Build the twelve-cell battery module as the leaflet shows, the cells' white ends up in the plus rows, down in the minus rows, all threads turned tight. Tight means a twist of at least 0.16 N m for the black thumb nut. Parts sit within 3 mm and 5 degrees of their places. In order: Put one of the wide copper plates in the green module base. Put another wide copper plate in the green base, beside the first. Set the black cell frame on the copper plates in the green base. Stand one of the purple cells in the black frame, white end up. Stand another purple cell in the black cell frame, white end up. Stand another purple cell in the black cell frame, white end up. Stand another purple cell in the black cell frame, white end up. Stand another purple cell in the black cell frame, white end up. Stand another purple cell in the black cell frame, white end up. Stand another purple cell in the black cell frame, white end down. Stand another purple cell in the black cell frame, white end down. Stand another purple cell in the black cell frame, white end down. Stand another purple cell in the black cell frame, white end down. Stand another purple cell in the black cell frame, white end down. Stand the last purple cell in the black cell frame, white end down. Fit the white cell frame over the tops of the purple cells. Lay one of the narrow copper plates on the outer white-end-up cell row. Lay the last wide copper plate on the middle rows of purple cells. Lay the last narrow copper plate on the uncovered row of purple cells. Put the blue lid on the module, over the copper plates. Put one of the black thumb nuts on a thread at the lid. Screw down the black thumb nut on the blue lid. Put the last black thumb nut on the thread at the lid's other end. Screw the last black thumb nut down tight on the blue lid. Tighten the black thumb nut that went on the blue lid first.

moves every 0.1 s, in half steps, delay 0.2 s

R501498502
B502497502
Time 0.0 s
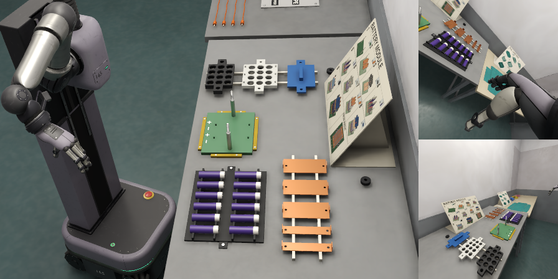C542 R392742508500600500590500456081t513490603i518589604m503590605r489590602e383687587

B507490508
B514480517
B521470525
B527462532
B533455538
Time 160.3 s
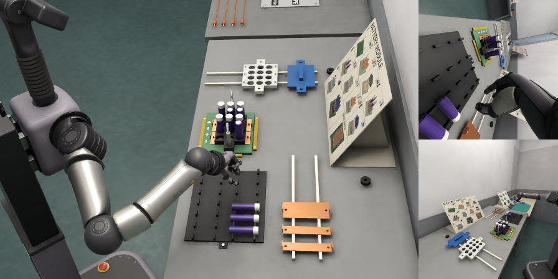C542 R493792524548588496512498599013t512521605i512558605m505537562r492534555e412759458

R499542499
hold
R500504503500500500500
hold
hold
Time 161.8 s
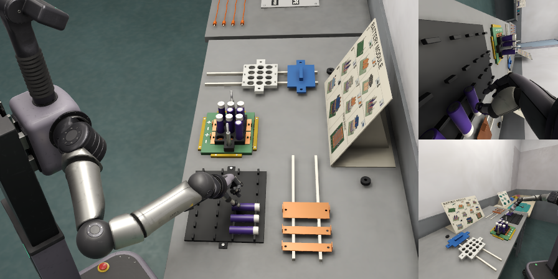C542 R493804521550587495509500600013t512521605i512558605m505537562r492534555e411759458

R500530500
R500542500i500503500
R500542500
R499530501
hold
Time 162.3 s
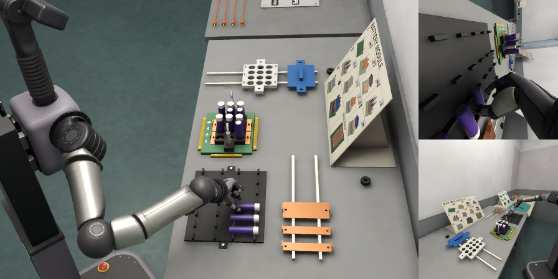C542 R493810521550587495509500600019t512518605i513561605m505537562r492534555e412759458

hold
hold
Rt500505500i500495500
Rt500506500
Ri500494500
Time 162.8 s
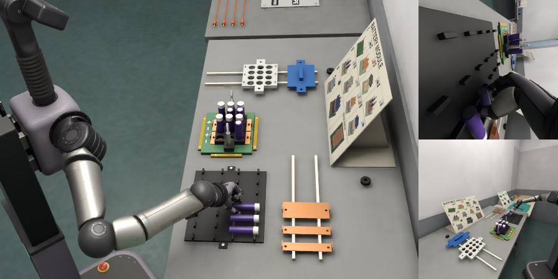C542 R493812521550587495509500600018t512518605i513560605m505537562r492534555e412759458

Rt500505500i500494500
Rt500504500i500494500
Rt500501499i500497499
R501496501t501502499i501496499m500500499r500500499
R506486500i501497499m500500498r500500498
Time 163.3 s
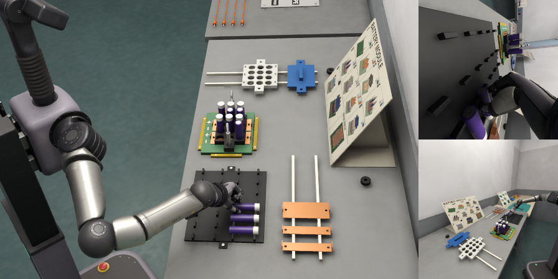C542 R493812521550587495509500600010t512523605i512555606m505537562r492534555e412759458

R511472500m500500497
R523456500r500500498
R534446500
R545448500
R547458498
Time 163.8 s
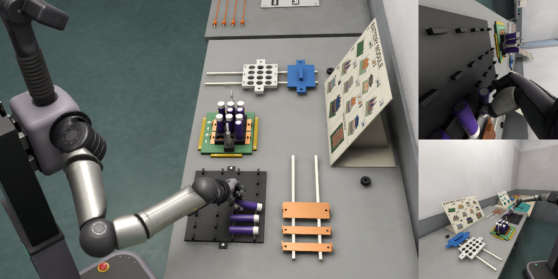C542 R496806521550586495509500600010t513523604i513554606m505537560r492534553e414758458

R534474500
R517486500
hold
hold
hold
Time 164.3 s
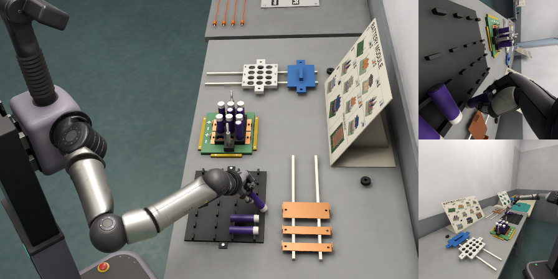C542 R503800520550587495509500600010t513523604i513554606m505537559r492534553e419757460

Rt499505499i500496499
R499496501t500509498i501492498m500500498r500501498
R499480501t500510497i501491497m500500497r500500498
R499458504501502501500t500511498i501490497r500500498
R497428517503504503500i501490497m500500497r500500498
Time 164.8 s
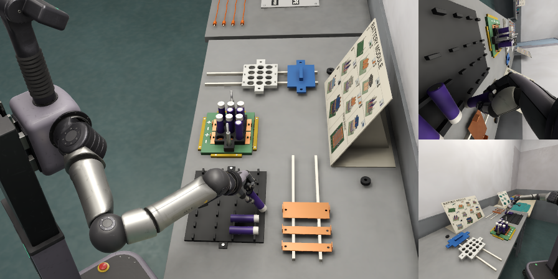C542 R503799520550587495509500600009t513524604i513554605m505537558r492534551e419757460

R495410534503508506500r500500498
R488410564506516511500t501510497m500500498r500500498
R484424591509522517500
R480442609512528520500m500501498r500501499
R479456619512530523500
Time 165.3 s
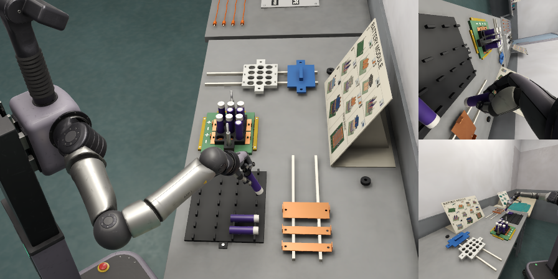C542 R501783529544590495518497598009t512524604i513554605m505537555r492534548e424754461

R477462623513532521500
R476464625514532522500r499501499
R476464622514532522500
R476464622514532522500
R477464620514532522500
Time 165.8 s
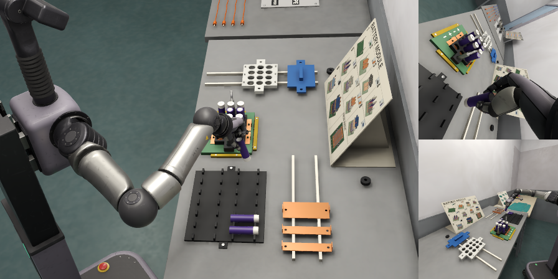C542 R496775555528596495540493591009t513524604i513554605m505538553r491536547e440745471

R476464622514532522500
R476466622513532524500
R476470619514532522500
R479490611512530520500
R480514595511524517500
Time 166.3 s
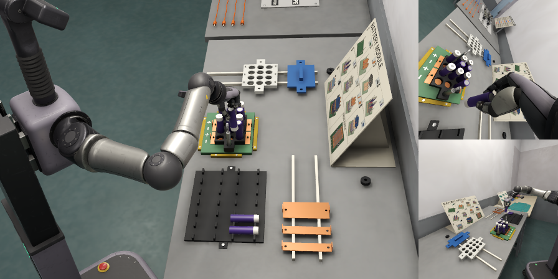C542 R491768581510600500562494578009t512524604i513554605m505538553r491536547e454733490

R487536562507516513500
R492544531e513512527
R496532510
hold
R497502500501500499500
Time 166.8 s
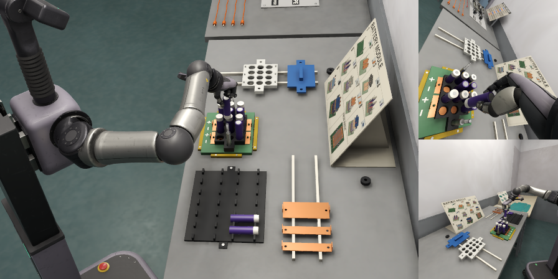C542 R488774594501600504571497570009t512524604i513554605m505538553r491536547e459731501

hold
R497498500
hold
hold
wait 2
R497498500
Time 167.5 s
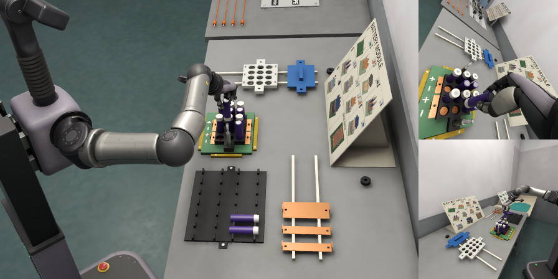C542 R488775593502600504571496570009t512524604i513554605m505538553r491536547e459731500

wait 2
R497502500494500497500
R496510499490502496500
R496532499489502494500
R497554500491500497500
R497576500
R499582501
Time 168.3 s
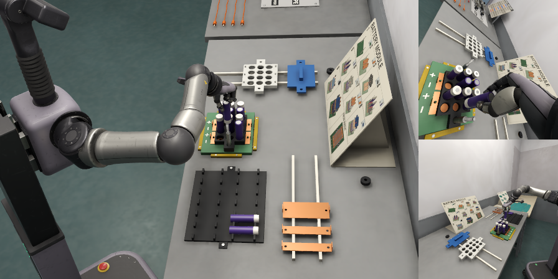C542 R488779593504600499572498570009t512524604i513554605m505538553r491536547e460731502

R497572500
R497556500e506526506
R497542500
R497534500
R499522501
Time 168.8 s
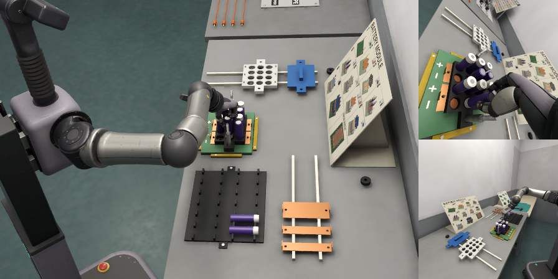C542 R488794593504600498571499570009t512524604i513554605m505538553r491536547e461736503

hold
hold
R497498500
hold
Rt500508498i501492498
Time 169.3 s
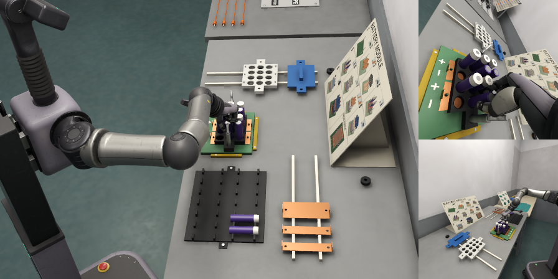C542 R488797593504600498571498570009t512524604i513554605m505538553r491536547e461737504

Rt500503499i500497499
Rt500499500i500501500
Rt500498500i500502500
Rt500497500i500502500
Rt500498500
R499496501t500499500
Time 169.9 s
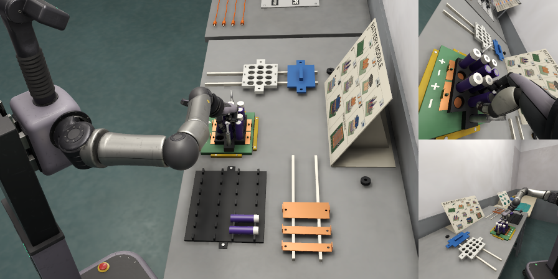C542 R488797593504600498571498570013t512522604i513556605m505538553r491536547e461737504

R499476501
R499452499
R497420489499498499500
R497404472497494494500
R498422436494484489500i500501500m500500501r500499501
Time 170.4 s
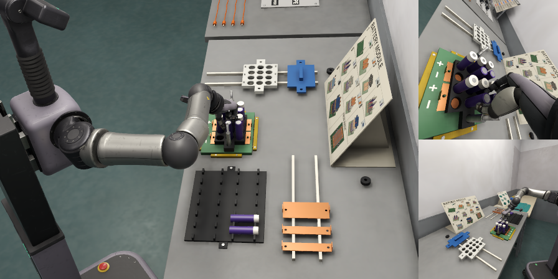C542 R488791592504600498571498570014t512521604i512557605m505538553r491536547e460735502

R500458402491476483500m500499504r500499504
R503498377490470482500m500498506r501498505
R503518368488468480500m500499506r501499505
R500528368488468480500m500500504r500499504
R500530371488468480500m500501503r500500503
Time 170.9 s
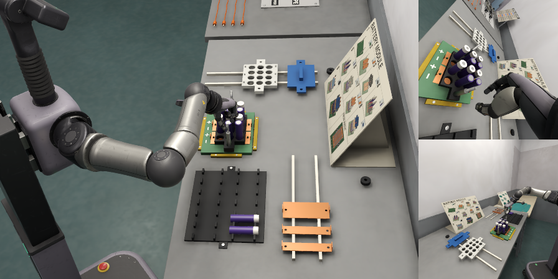C542 R489782572516599495558495581014t512521604i513558605m505536558r492534552e450738483

R500532371488468480500m500500502r500500502
R503532368488468480500m500500502e390568423
R503532368488468480500r500500501e386560436
R503532368488468477500e382550446
R503532368488468477500
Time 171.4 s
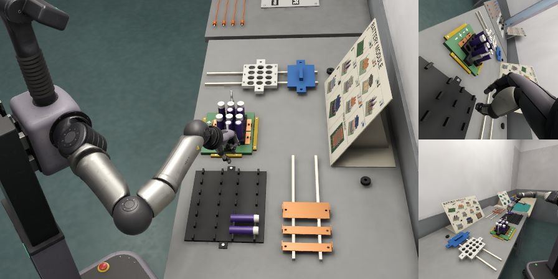C542 R490789544532595493536495593014t512521604i513558605m506536562r492534555e428753463

R503532368487470479500
R503536374488470480500
R503542388489472483500
R502550424493480487500
R502552460
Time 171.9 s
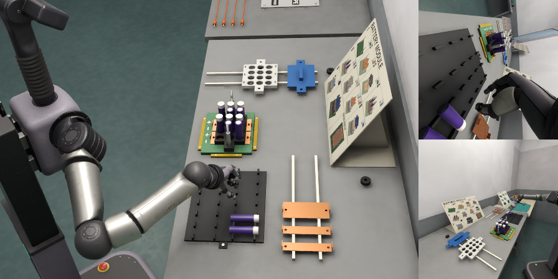C542 R491796516547588495514498599014t512521604i513558605m506536562r492534556e407761457

R501538487
hold
hold
hold
hold
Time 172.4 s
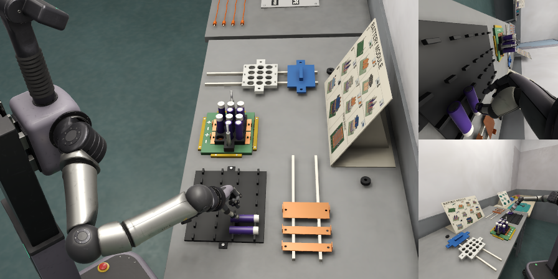C542 R492804510550587496509499600014t512521604i513558605m506536562r492534556e404762457

hold
hold
hold
R500500503
R501500504
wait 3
R501514501t500497500i500503500
R501530501497498500500
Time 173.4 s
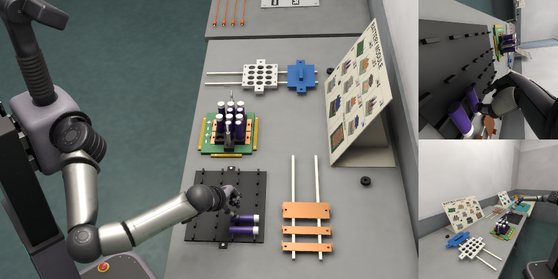C542 R492804511550587496510499600014t512521604i513558605m506536562r492534556e404762457

R501542501
R499542501
R499528501
hold
hold
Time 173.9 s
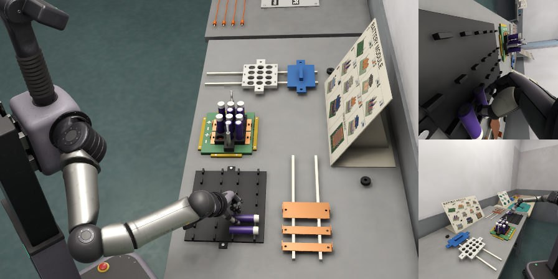C542 R492811511550587495509501600018t512518604i513561605m506537562r492534556e405762457

hold
Rt501505500i500495500
Ri500494500
Rt500505500i500494500
Rt500504500i500494500
Rt500504500i501494500
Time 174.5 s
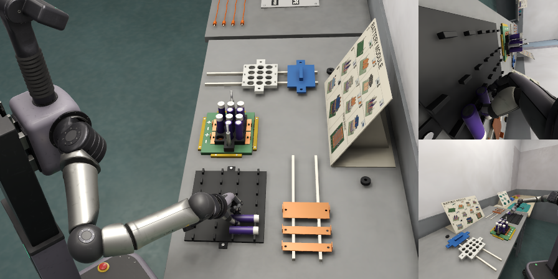C542 R492811511550587495509501600011t513522604i513556606m506537562r492534556e405762457

Rt500502500i500496499m500500499r500500499
R501498501t500502499m500500498r500500498
R504486501
R511472500m500500498r500501498e507504501
R523456500
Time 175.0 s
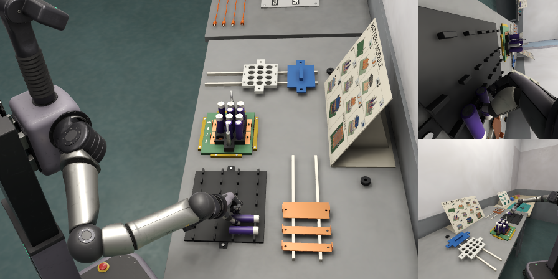C542 R492811511550587495509501600010t513523604i512554606m506537561r492534554e405762457

R535446498
R545448500
R548458500
R534474500
hold
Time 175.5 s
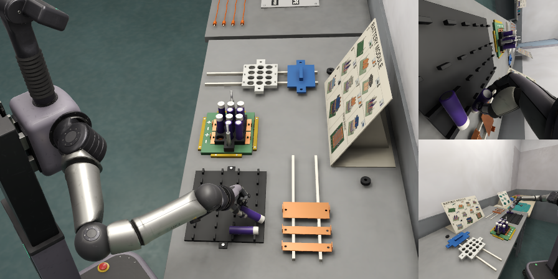C542 R500801510550587495509500600011t513522604i513554606m506537560r492535553e411761458

hold
hold
hold
hold
hold
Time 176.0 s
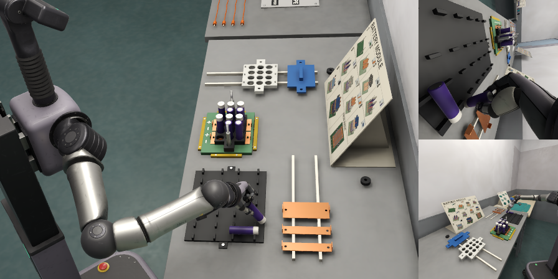C542 R502800510550587495509501600011t513522604i513554606m506537560r492535553e413760458

hold
R499500501
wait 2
Rt501507498i501494498m500500499r500500499
R500496503t501510497i501491497m500500497r500500498
R500478503t501510498r500500498
R499454507i502491498m500500497r500500498
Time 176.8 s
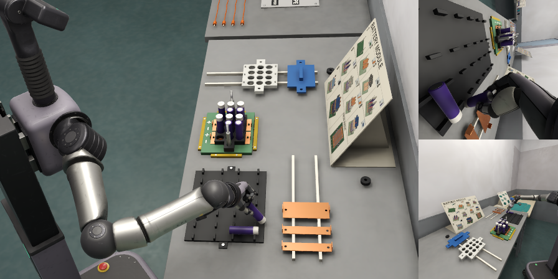C542 R502800510550587495509501600009t513523604i513553605m506537558r492535552e413761458

R495424520501504501500m500500497r500500498
R492406540504508504500r500500498
R488408569506514508500i501490497m500500498r500501498
R483422595506518511500
R480438615507522515500
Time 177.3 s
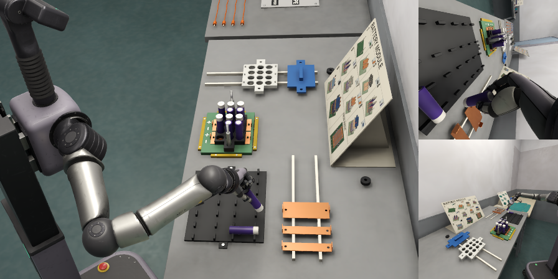C542 R501786515548588495513499599009t513523604i514554606m506537554r492535549e416758459

R477450623509524517500m500501499r500501499
R476456628510524515500
R476460628510524515500
R474462629510524515500
R477466629509524517500
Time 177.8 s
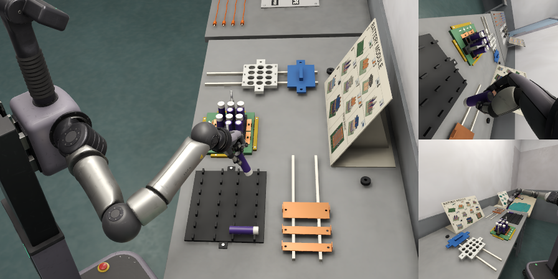C542 R496775540536593493529496595010t513523604i513553605m506538553r492536547e430750464

R476470630509526517500
R476472630511526517500
R473476630511526517500
R473478630511526517500
R473482630510526515500
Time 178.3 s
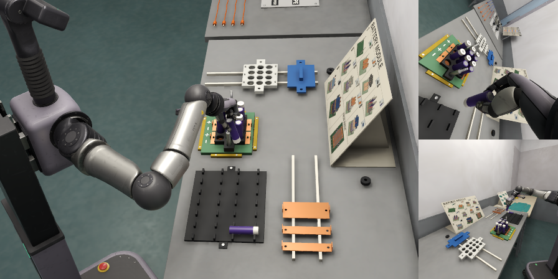C542 R491769568523597494547494588010t513523604i513553605m506538553r492536547e448739480

R475486632510526515500
R476488630510526515500
R476492628510524518500
R477510618510522515500e528484609
R478530602509520514500
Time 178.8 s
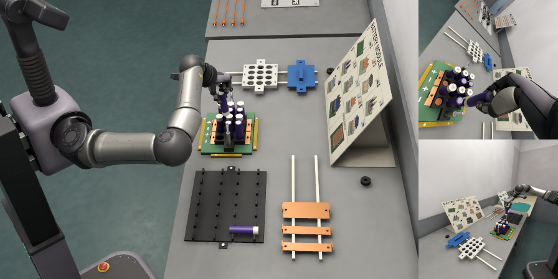C542 R485766596509600497564496577010t513523604i513553605m506538553r492536547e459728504

R484548568
R489550534
R494536509503502500500
hold
hold
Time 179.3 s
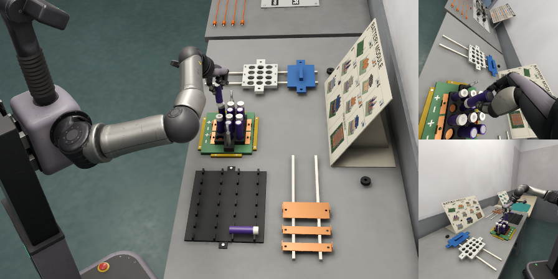C542 R482774610503600500571498570010t513523604i513553605m506538553r492536547e462729517

hold
hold
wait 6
R499508499500500503500
R499524496501500504500
R499552496503500506500
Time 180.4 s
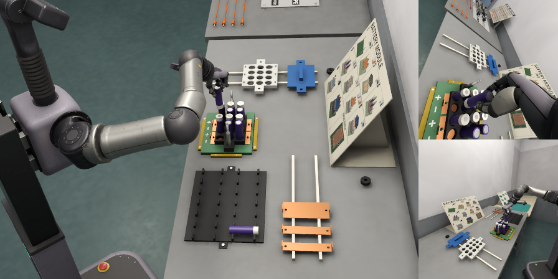C542 R482775610503600501571497570010t513523604i513553605m506538553r492536547e462729517

R499570499
R497576500
R497568500e506530506
R496554501e506530506
R497542500
